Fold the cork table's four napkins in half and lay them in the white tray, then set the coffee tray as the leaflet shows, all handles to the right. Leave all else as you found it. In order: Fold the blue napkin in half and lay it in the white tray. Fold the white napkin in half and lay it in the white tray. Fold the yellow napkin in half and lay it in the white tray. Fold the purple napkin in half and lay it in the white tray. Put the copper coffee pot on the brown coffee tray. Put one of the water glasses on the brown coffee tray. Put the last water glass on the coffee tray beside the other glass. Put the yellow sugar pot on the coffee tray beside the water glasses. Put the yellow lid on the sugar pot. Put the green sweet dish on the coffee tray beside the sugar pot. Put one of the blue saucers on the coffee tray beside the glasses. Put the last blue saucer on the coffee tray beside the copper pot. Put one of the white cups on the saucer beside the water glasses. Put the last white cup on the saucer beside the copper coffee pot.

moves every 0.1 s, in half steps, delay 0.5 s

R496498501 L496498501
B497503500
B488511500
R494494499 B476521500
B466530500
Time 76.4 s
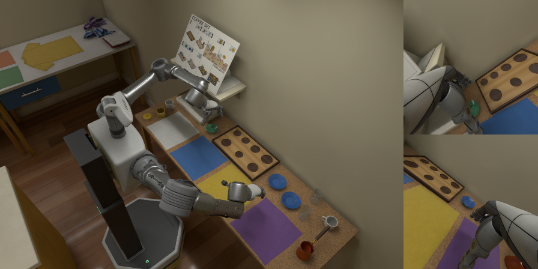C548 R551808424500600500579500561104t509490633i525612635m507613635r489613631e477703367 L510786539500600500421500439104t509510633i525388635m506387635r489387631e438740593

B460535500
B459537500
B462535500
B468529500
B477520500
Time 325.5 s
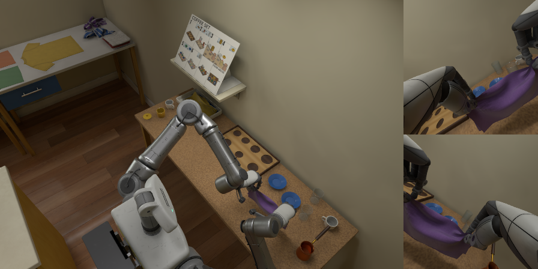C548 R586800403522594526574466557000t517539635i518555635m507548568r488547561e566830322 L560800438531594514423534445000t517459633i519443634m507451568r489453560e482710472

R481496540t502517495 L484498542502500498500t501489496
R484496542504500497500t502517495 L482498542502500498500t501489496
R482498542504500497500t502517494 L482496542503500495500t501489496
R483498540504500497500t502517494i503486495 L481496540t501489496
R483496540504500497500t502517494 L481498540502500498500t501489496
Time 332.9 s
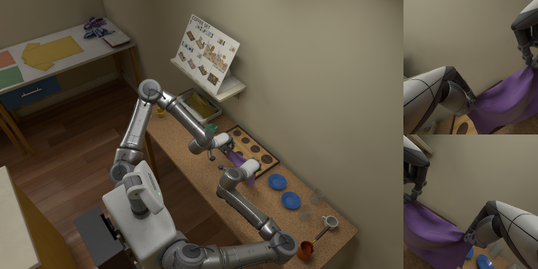C548 R558798464533588534570453554000t517540635i518554635m507548568r488547561e574789361 L532798499542588522428547449000t517459633i519443634m507451568r489453560e435713509

Rt502520493 Lt501489496 B500571500
Rt502520493 Lt501489496 B500572499
Rt502520493 Lt501489496 B500572499
Rt502520493 Lt501489496 B500571500
Rt502520493 Lt501489496 B500570500
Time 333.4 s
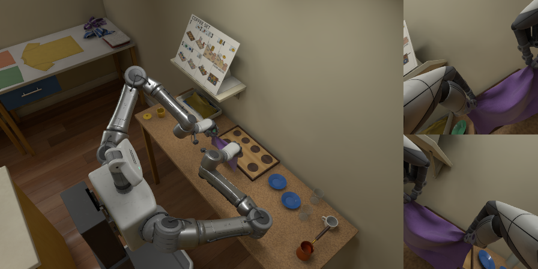C548 R537798491533588534570453554000t517540635i518554635m507548568r488547561e553789386 L511798526542588521428547449000t517459633i519443634m507451568r489453560e415713535

Rt502520493 Lt501489496 B500567500
Rt502520493 Lt501489496 B500564500
Rt502520493 Lt501489496 B500560500
Rt502520493 Lt501489496 B500556499
Rt502520493 Lt501489496 B500550500
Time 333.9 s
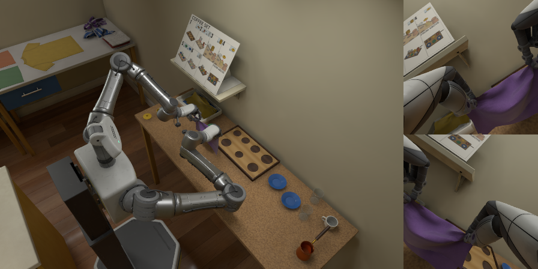C548 R513798522533588534570453554000t517540635i518554635m507548568r488547561e529789417 L488798556542588521428547449000t517459633i519443634m507451568r489453560e391713566

Rt502520493 Lt501489496 B500544500
Rt502520493 Lt501489496 B500538500
Rt502520493 Lt501489496 B500532500
Rt502520493 Lt501489496 B500525500
Rt502520493 Lt501489496 B500517500
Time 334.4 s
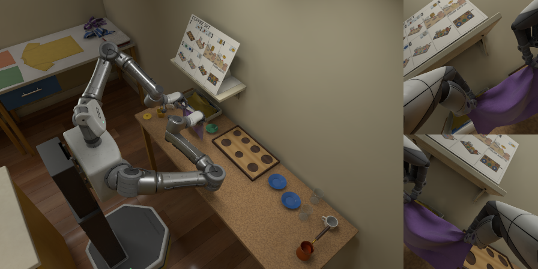C548 R493798547533588534570453554000t517540635i518554635m507548568r488547561e508789443 L467798582542588521428547449000t517459633i519443634m507451568r489453560e370713593

Rt502520493 Lt501489496 B500509500
Rt502520493 Lt501489496
Rt502520493 Lt501489496
Rt502520493 Lt501489496
Rt502520493 Lt501489496
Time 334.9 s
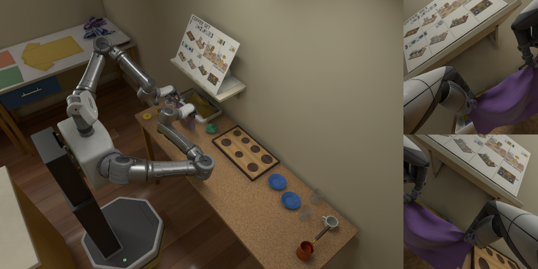C548 R482798562533588534570453554000t517540635i518554635m507548568r488547561e496789458 L456798596542588521428547449000t517459633i519443634m507451568r489453560e358713608

Rt502520493 Lt501489496
Rt502520493 Lt501489496
Rt502520493 Lt501489496
Rt502520493 Lt501489496
Rt502520493 Lt501489496
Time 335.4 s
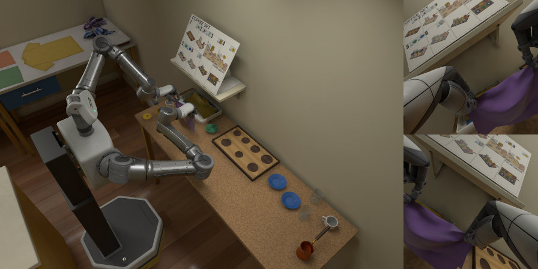C548 R481798562533588534570453554000t517540635i518554635m507548568r488547561e495789460 L456798597542588521428547449000t517459633i519443634m507451568r489453560e357713610

Rt502520493 Lt501489496
Rt502520493 Lt501489496
Rt502520493 Lt501489496
Rt502520493 Lt501489496
R501498504t502520493 L501498504t501489496
R502498510t502520493 L502498510t501489496
R505496517t502520493 L503498518502500498500t501489496
R507496523502500498500t502520493 L504498522t501489496
R507496527t502520493 L505498524t501489496
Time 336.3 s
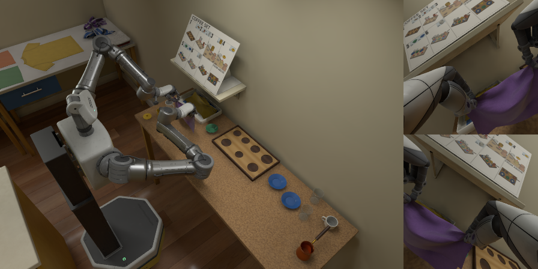C548 R481798562533588534570453554000t517540635i518554635m507548568r488547561e495789460 L456798597542588521428547449000t517459633i519443634m507451568r489453560e357713610

R507498527502500498500t502520493 L507496525502500498500t501489496
R510496529504500497500t502520493 L507496527t501489496
R510496529t502520493 L507496527502500498500t501489496
R510496529t502520493 L507498527t501489496
R509496527502500498500t502520493e497494515 L505498527502498498500t501489496
